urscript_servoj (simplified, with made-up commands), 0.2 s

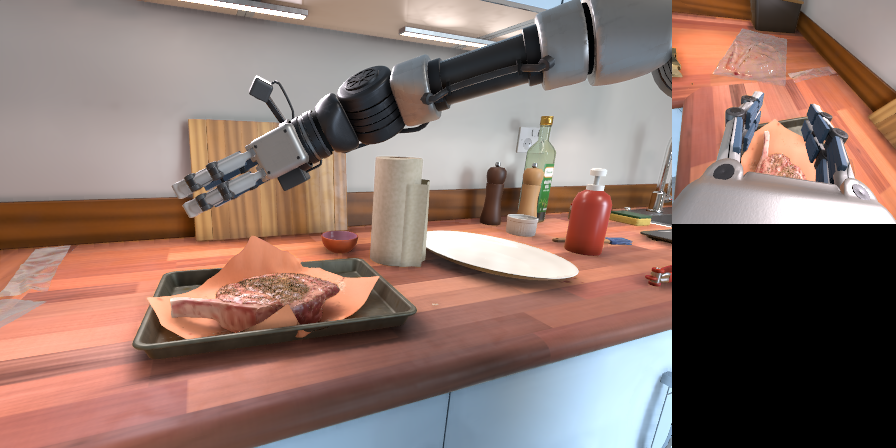R joints -33 64 42 53 23 119, 717 540 206, 52 71 -47, 81 -59 0, 65. Torso joints 210. Camera 201 629 285, 84 -49 -24, -50 -87 3
servoj([-0.5727, 1.1086, 0.7253, 0.9265, 0.4054, 2.0804])
rq_move(116)
set_torso([0.210])

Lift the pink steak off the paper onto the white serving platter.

servoj([-0.5713, 1.1166, 0.7219, 0.9353, 0.4041, 2.0701])
set_torso([0.208])
